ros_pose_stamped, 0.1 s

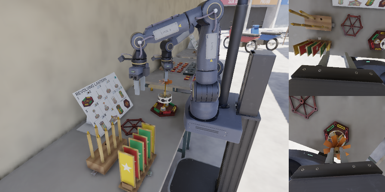R 349 -56 1069, 0 0 -100, 49 -87 0, 17. L 342 348 1148, 0 0 -100, -1 -100 0, 46. Base. Camera 8 988 1460, 40 -81 -43, -90 -43 -2
right_pose: {position: {x: 0.3486, y: -0.0561, z: 1.0688}, orientation: {x: 0.967, y: 0.254, z: -0.001, w: 0.001}}
right_gripper: {position: 0.0167}
left_pose: {position: {x: 0.3415, y: 0.3484, z: 1.1480}, orientation: {x: -1.000, y: 0.003, z: -0.001, w: 0.001}}
left_gripper: {position: 0.0464}
base: {forward: 0.0000, left: 0.0000, turn_left: 0.000}

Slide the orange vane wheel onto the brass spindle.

right_pose: {position: {x: 0.3486, y: -0.0560, z: 1.0667}, orientation: {x: 0.967, y: 0.254, z: 0.000, w: 0.001}}
right_gripper: {position: 0.0000}
left_pose: {position: {x: 0.3418, y: 0.3485, z: 1.1478}, orientation: {x: -1.000, y: 0.003, z: -0.001, w: 0.000}}
base: {forward: 0.0001, left: -0.0001, turn_left: 0.000}
